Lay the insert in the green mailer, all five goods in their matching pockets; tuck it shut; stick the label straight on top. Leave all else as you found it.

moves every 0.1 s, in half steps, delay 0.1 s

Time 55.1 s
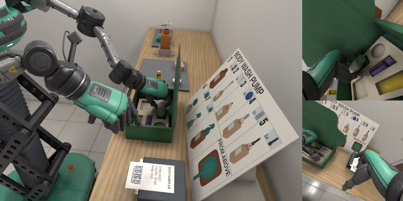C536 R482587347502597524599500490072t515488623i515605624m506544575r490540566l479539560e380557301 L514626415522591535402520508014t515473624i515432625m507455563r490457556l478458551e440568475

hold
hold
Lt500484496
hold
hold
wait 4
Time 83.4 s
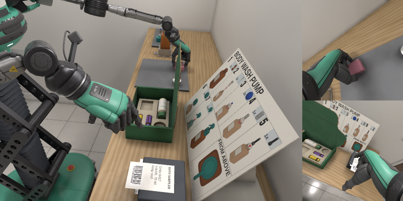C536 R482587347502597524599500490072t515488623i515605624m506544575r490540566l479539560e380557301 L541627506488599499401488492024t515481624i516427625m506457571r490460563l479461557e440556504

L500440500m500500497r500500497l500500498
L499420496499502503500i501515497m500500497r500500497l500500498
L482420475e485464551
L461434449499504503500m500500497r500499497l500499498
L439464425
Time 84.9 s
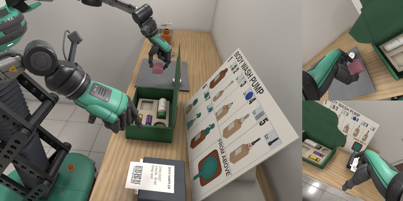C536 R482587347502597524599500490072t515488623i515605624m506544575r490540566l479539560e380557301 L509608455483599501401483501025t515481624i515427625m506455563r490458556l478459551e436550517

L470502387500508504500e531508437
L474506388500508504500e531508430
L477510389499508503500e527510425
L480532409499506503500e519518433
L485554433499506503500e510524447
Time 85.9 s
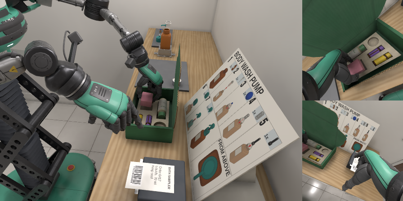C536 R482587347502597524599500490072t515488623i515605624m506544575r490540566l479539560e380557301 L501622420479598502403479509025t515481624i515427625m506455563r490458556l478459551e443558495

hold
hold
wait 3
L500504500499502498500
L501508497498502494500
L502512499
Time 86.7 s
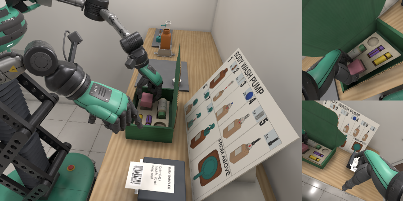C536 R482587347502597524599500490072t515488623i515605624m506544575r490540566l479539560e380557301 L501623420480598502403480510025t515481624i515427625m506455563r490458556l478459551e442558495

L502512499
L502510499499500498500
L502508499499500496500
L500506500500500494500
L496506501500500494500
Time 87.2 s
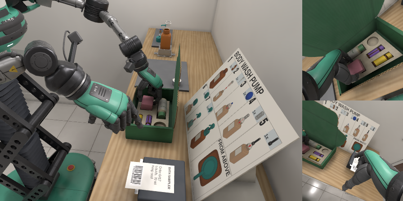C536 R482587347502597524599500490072t515488623i515605624m506544575r490540566l479539560e380557301 L501626420483599501402483510025t515481624i515427625m506455563r490458556l478459551e442560496

hold
hold
hold
hold
L500498500
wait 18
L500498500t500489498i502512498r500499500
Lt500496500i501504500
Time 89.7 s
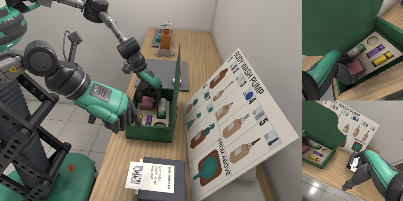C536 R482587347502597524599500490072t515488623i515605624m506544575r490540566l479539560e380557301 L501626420485599501402485510025t515481624i515427625m506455563r490458556l478459551e442560496

L500496500t500501500i500499500r500501500
Lt500501500r500501500
L500494500t500502500i499499500
L498490501t500502500i500498500
L496474501500502500500t500504500i500496500
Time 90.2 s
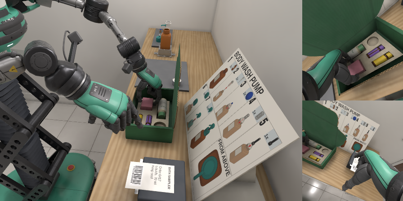C536 R482587347502597524599500490072t515488623i515605624m506544575r490540566l479539560e380557301 L501625420485599501402485510028t515483624i515425625m506455563r490458556l478459551e442560496

L491456505499502498500t500503500i500496500m500501505r500502502l501502502
L491436521500504494500m500501506r500501506l501502505
L491430542498508490500m500500506r500501506l500502505e491466559
L501448575498510488500i500499500m500500506r500500503e478470581
L512474598497512486500m500501505r500500502l500500502e463480593
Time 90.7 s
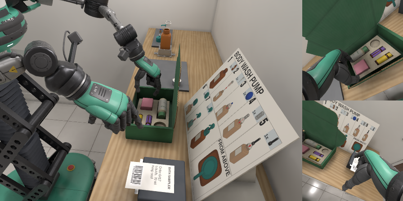C536 R482587346502597524600500490072t515488623i515605624m506544575r490540566l479539560e380557301 L500612425491600500402491515033t515486624i515421625m506456569r490460562l478461556e440553508

L528496607497512486500m500501504r500500502l501500502e458492585
L546502602498512488500m500500502r500500502e460492569
L563504591498510488500r500500502l501500502
L578502579498510488500r500500502
L586500572498508488500l500500501
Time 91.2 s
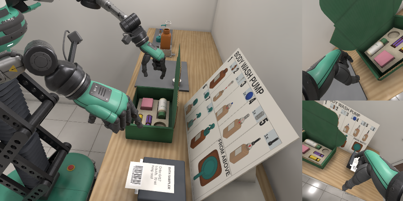C536 R482587347502597524599500490072t515488623i515605624m506544575r490540566l479539560e380557301 L511611450502600499403502524033t515487624i515420625m506456574r490460565l479461559e431552523

L587502569498508490500
L581516561498508490500
L571530545498508490500
L551540526499506492500
L530538512498502494500
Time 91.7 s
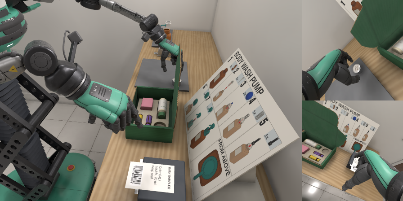C536 R482587347502597524599500490072t515488623i515605624m506544575r490540566l479539560e380557301 L531615465510599497406510531033t515487624i515420625m506456574r490460566l479461559e433554520

L513526501
L504510499499500498500
hold
hold
hold
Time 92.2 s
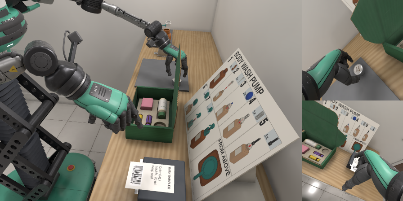C536 R482587347502597524599500490072t515488623i515605624m506544575r490540566l479539560e380557301 L533620466512599496406512532033t515487624i515420625m506456574r490460566l479461559e434556518

hold
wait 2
L499512498e503498497
L501526497
L504534499
L504534499
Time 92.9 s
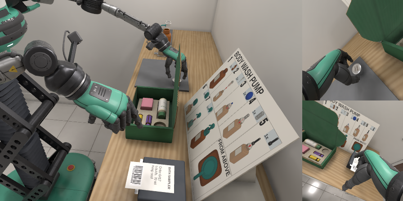C536 R482587347502597524599500490072t515488623i515605624m506544575r490540566l479539560e380558301 L534624466512599496406512532033t515487624i515420625m506456574r490460566l479461559e434557517

L501524497
L500514500
hold
L500502500
hold
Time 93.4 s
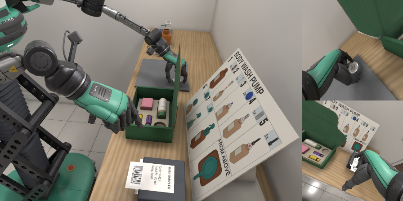C536 R482587347502597524599500490072t515488623i515605624m506544575r490540566l479539560e380558301 L534628465512599496406512532033t515487624i515420625m506456574r490460566l479461559e435559515

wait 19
Lt500497500i500503500
Lt500495500i500505500
Li500505500
Lt500496500i500505500
Lt500496500i500505500
Li500505500
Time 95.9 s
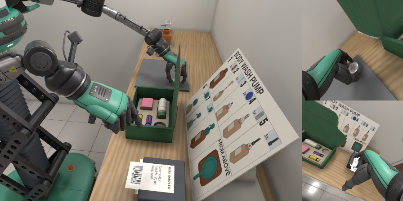C536 R482587347502597524599500490072t515488623i515605624m506544575r490540566l479539560e380558301 L534628465512599496406512532025t515481624i515426625m506456574r490460566l479461559e435559515

Lt500499500i500502500
Lt500494499i501507499m500500498r500500499l500499499
Lt501488498i502512498m500500497r500500497l501500497
Lt501486497i502514497m500500497l501500497
L498496501t501485497i501515497m500500497r500500497l501500497
L496482501t501485497m500500497r500500497l501500497
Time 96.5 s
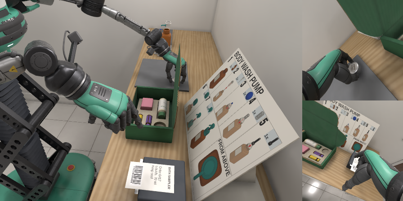C536 R482587347502597524599500490072t515488623i515605624m506544575r490540566l479539560e380558301 L534628465512599496406512532022t515480624i515428625m506456571r490460563l479461557e435559515

L491460504m500500497r500500497
L476438509m500500497r500500497l500500498
L459422511500498500500
L444414504500494500500m500500497r500499497l500499498
L436414488499492498500e471464548
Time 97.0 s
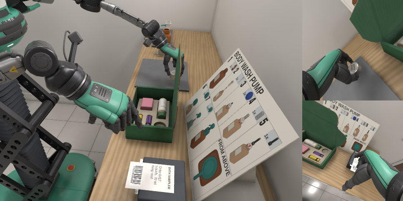C536 R482587347502597524600500490072t515488623i515605624m506544575r490540566l479539560e380558301 L528615467512599496406513531022t515480624i514428625m506456567r491460559l479461553e430553525

L433440455499490498500m500500497l500499499
L436472422500490500500m500499498r499499499l500499499
L442498398500488500500
L448506392499488498500
L455510389499486498500r500498499l500499500e538520443
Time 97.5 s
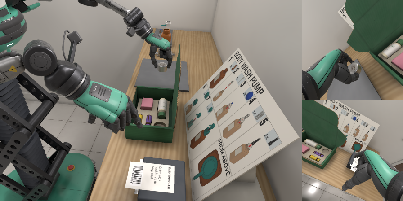C536 R482587347502597524599500490072t515488623i515605624m506544575r490540566l479539560e380557301 L513605451514599497403515522022t515480624i514428625m506455563r490458557l479459551e430553524

L463510388499486498500e543520428
L475508385500486496500e545520412
L485508384500486496500e543522400
L499508380499484496500e539518389
L508508381499484498500
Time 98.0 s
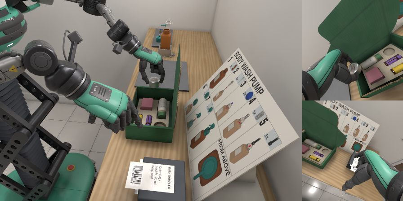C536 R482587347502597524599500490072t515488623i515605624m506544575r490540566l479539560e380558301 L506608422517598499402517510022t515480624i514428625m506455563r490457556l478458551e441558502

L515512383501484497500
L515520389500486496500
L515542406499486496500
L512560427499488496500
L510564453499490496500e484518425
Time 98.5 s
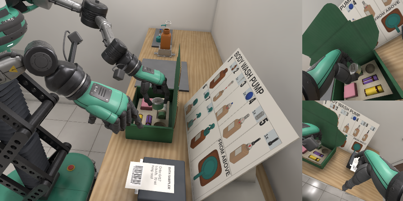C536 R482587346502597524599500490072t515488623i515605624m506544575r490540566l479539560e380557301 L510614396519598501402519496022t515479624i514428625m506455563r490457556l478458551e442563471

L507550474499494496500
L505528492
L499512498
hold
hold
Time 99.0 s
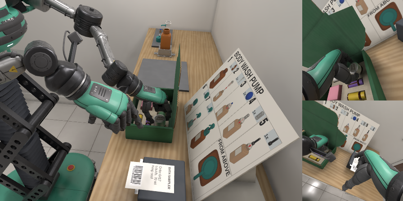C536 R482587347502597524599500490072t515488623i515605624m506544575r490540566l479539560e380557301 L511623390521598501402521493022t515480624i514428625m506455563r490457556l478458551e440564465

hold
hold
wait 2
L503504503
L506512504
L505514502
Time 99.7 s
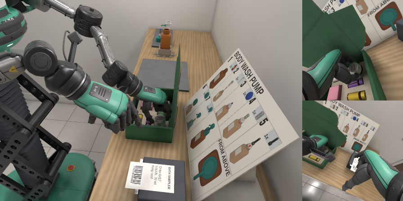C536 R482587347502597524599500490072t515488623i515605624m506544575r490540566l479539560e380557301 L512624391521598501402521493022t515479624i514428625m506455563r490457556l478458551e440565465

L502512499
L498510501498500501500
L498508501499500503500
L500504500500500504500
L500504500500500506500t500486497i503515496
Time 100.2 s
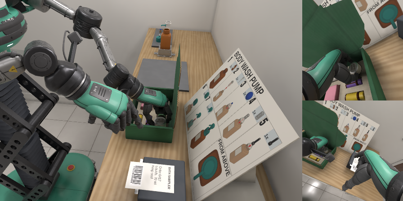C536 R482587347502597524599500490072t515488623i515605624m506544575r490540566l479539560e380557301 L512626391519598500402519493022t515479624i514428626m506455563r490457556l478458551e440566464

hold
hold
L500502500
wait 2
R500498500i500498501 Lt500487498i501515497
R500492500t500506502i500488502 Lt500494499i500507499
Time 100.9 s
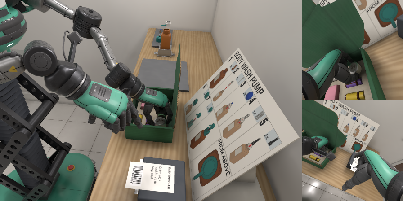C536 R482587347502597524599500490072t515488623i515605624m506544575r490540566l479539560e380557301 L512626391517599500402517493022t515479624i516428625m506455563r490457556l478458551e440565464

R500484500t500511501i500483501 Lt500501500i501500500
R503478501499500498500t500511501i500487500 L500500500i501499500
R505474502500500496500t500511500i500490500 Lt500502500i500499500
R517478506500500494500t500511500i500489500 L500496500t500503500i500499500
R527486509498500490500t500511500i500489500 L499490503t500504500i500497500
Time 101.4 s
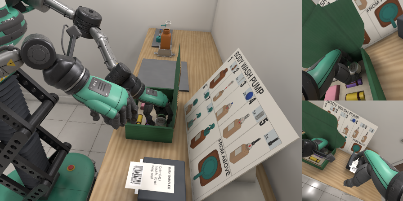C536 R482583347504597524599498490047t515502625i515585625m506544575r490540566l479539560e382557302 L512626391517599500402517493025t515480624i515425626m506455563r490457556l478458551e440565464

R537500513498500488500t500511500i500495500 L501474508497502499500t500505501i500495500m500501505r500500503l500500502
R542512514498500488500t500505500 L503458520497504497500i500496500m500500506r500503506l500501503
R544516515498500488500t500506500i501490499m500500499r500501499l500500499 L498448546494506496500t500502500m500500506r500501504l501503504
R544516515498500488500t500499500i500498500m500499500r500501500l500501500 L489444573494508496500i499499500m500500506r500502505l501502505e516482608
R544516515498500488500t500504500 L478448594492508497500m500501505r500501505l500500503e507482630
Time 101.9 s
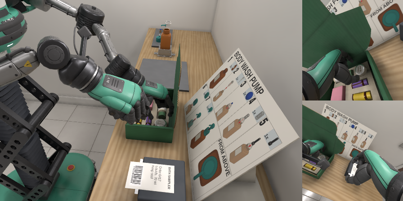C536 R493584350514597522599488490028t515515625i516572625m506544574r490540566l479539559e388563306 L512618396519598497402519495032t515486624i516421626m506456570r490459561l479461555e443563478

R546514514498500490500 L474454604492508495500r500501503l500500503e494484635
R547512512498500490500 L473460609492508495500r500500502e481486634
R549508509498500490500r500499500l500499500 L480458609494510496500e470480627
R550508507498502490500 L490458609494510496500l500500501e462476618
R550506507499500492500 L503458608492508497500e454472610
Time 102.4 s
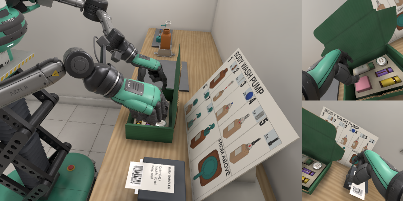C536 R505587353521595521598480491027t515518625i515575625m506543575r490540566l479539560e396568312 L506606422524597489403524501032t515486624i515421626m506457574r490460566l479461559e437558510

R549508509497500493500 L518460609492508497500e451470596
R550506508497500493500 L532460606494508496500e454468580
R550504507499502492500 L543464601494508496500e458472563
R550506507499500492500 L554466595495508498500e464474550
R548504507499500492500 L561466592495506498500e473474536
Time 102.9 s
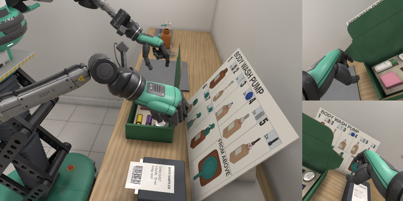C536 R518589354527594520596474490027t515518625i515576625m506543575r490540566l479539560e404570319 L513597448526595482404528506032t515486624i515421626m506457574r490460566l478461559e426551529

R546504508498500494500 L565466584494506496500e483476524
R540504508498502494500 L574472548494504496500e509486495
R536502510 L585478504497504497500e537494462
R530500510500500496500 L580488458e557500435
R526502507 L569496435
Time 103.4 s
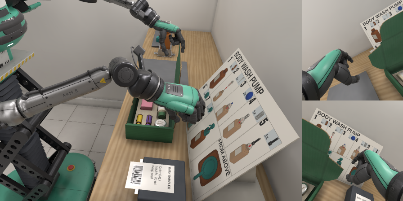C536 R529589357531593518595470491027t515518625i515576625m506543575r490540566l479539560e411570325 L532590460528593477405530510032t515486624i515421626m506457574r490460566l478461559e430548525

R519500505 L550498436499500498500
R513498506499500498500 L533500451
R506498504 L516500475
hold
hold
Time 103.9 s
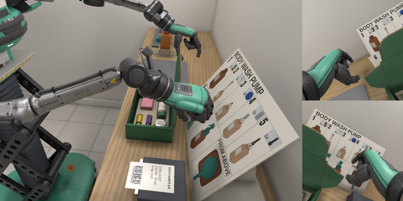C536 R533590358533593519595469491027t515518625i515576625m506543575r490540566l479539560e413569327 L542589449528593477405531510032t515486624i515421626m506457574r490460566l478461559e437549515

hold
hold
hold
R493490509 L493500488
R488484518499502503500 L488498479503500501500
R484486519 L482498477
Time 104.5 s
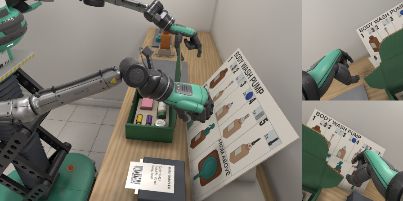C536 R532588359533593519594468491027t515518625i515576625m506543575r490540566l479539560e413569327 L541590447528593477405531510032t515486624i515421626m506457574r490460566l478461559e438549514

R482494515 L482498486
R481500512 L479500491
R479498512 L476500492
R472498517 L468498489
R466498524t502499500 L462498485
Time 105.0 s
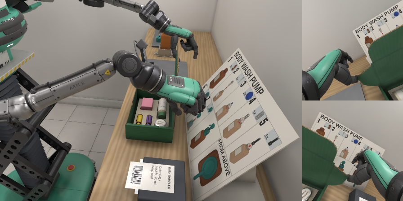C536 R527587363532593518595469490026t513518624i515576625m506543575r490540566l479539560e411571325 L536590444528594478405530510031t512485624i515421626m506457574r490460566l478461559e436550517

R463500531 L457498478t504500501
R465498537502498499500t507499500 L456498470t508500501e495498508
R470500544503496503500t510500500 L460500464496502501500t511500501
R476500544504492505500t512500501 L468500461495506504500t513500501
R487502537507486508500t509500500 L480504465495512510500t510499501
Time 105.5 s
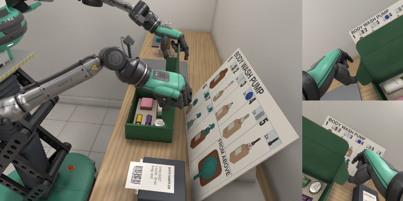C536 R519587370531593519595470492027t513517624i515576625m506543575r490540566l479539560e408573324 L526589439527593477405531511033t513487624i515421626m506457574r490460566l478461559e435550519

R497502531511478511500 L490504468492518514500
R506500526511474513500 L492502473491522516500
R509498522512474515500 L491500478489524517500t504498500
R509498518514474514500t503501501 L493498481489524517500t503499500
R508498514514476514500t502502501 L498498484489522517500t502499499
